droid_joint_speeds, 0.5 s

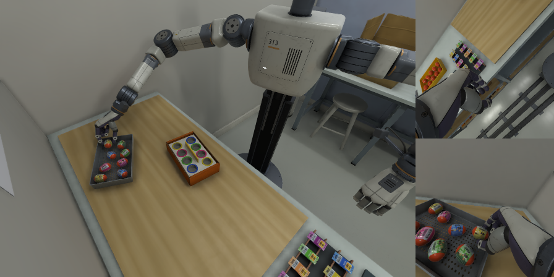R joints 37 73 -60 77 39 -17 83, 605 -555 45, 40 26 -88, 77 -61 17, 16, tips 15 25 124, 15 67 126, 6 44 69, -10 41 62, -21 39 56. L joints 104 92 -115 120 84 -62 -2, 392 399 138, -27 16 -95, -82 48 31, 18, tips 15 -30 124, 21 -63 126, 4 -63 125, -13 -64 122, -28 -66 109. Torso joints 737. Base. Camera 897 130 688, -61 -35 -71, -52 86 2

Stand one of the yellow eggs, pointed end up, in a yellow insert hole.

[0.07, 0.12, 0.06, 0.75, -0.50, -0.88, -0.05, 0.99, 0.000, 0.000, 0.000, 0.000, 0.000, 0.000, 0.000, 0.000, -0.007, 0.000, 0.002, -0.006, -0.002, 0.003, -0.005, 0.00, 0.00, 0.00, 0.00, 0.00, 0.00, 0.00, 0.81, 0.000, 0.000, 0.000, 0.000, 0.000, 0.000, 0.000, 0.000, 0.000, 0.000, 0.000, 0.000, 0.000, 0.000, 0.000, 0.000, 0.000, 0.000, 0.000]
